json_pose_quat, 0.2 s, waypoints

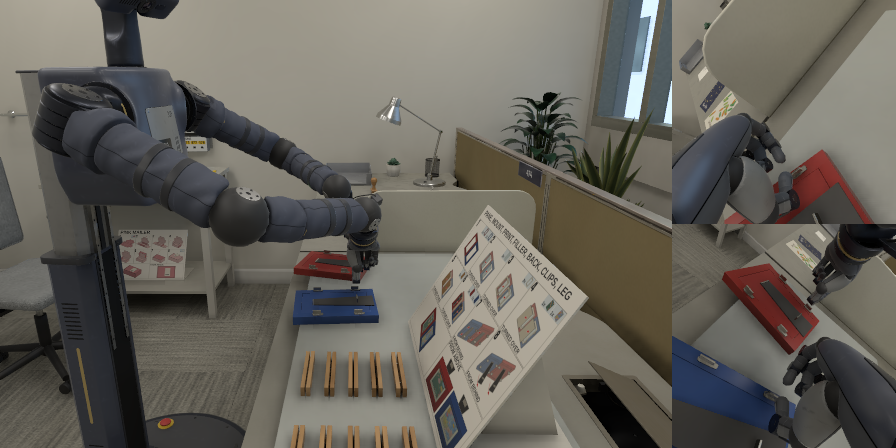R 524 66 76, 0 0 -100, -9 100 0, 6, tips 17 32 107, 18 62 108, 6 43 74, -10 40 66, -22 39 59. L 506 296 76, 0 0 -100, -26 -97 0, 4, tips 18 -33 106, 18 -60 107, 6 -43 74, -10 -40 65, -21 -39 59. Base. Camera 600 -990 541, -11 95 -29, 99 11 -1
{"right": {"position": [0.524, 0.066, 0.076], "rotation": [0.002, -0.043, 0.999, 0.001], "gripper": 0.006, "thumb": [0.017, 0.032, 0.107], "index": [0.018, 0.062, 0.108], "middle": [0.006, 0.043, 0.074], "ring": [-0.010, 0.040, 0.066], "little": [-0.022, 0.039, 0.059]}, "left": {"position": [0.506, 0.296, 0.076], "rotation": [0.000, -0.991, 0.130, -0.001], "gripper": 0.004, "thumb": [0.018, -0.033, 0.106], "index": [0.018, -0.060, 0.107], "middle": [0.006, -0.043, 0.074], "ring": [-0.010, -0.040, 0.065], "little": [-0.021, -0.039, 0.059]}, "base": [0.000, 0.000, 0.000]}

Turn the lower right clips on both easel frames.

{"right": {"position": [0.523, 0.067, 0.073], "thumb": [0.017, 0.031, 0.106], "ring": [-0.010, 0.040, 0.067], "little": [-0.021, 0.039, 0.059]}, "left": {"position": [0.507, 0.295, 0.073], "rotation": [0.000, -0.991, 0.131, -0.001], "gripper": 0.005, "thumb": [0.018, -0.032, 0.106], "index": [0.017, -0.062, 0.107], "middle": [0.006, -0.043, 0.075], "ring": [-0.010, -0.040, 0.066], "little": [-0.021, -0.039, 0.060]}}
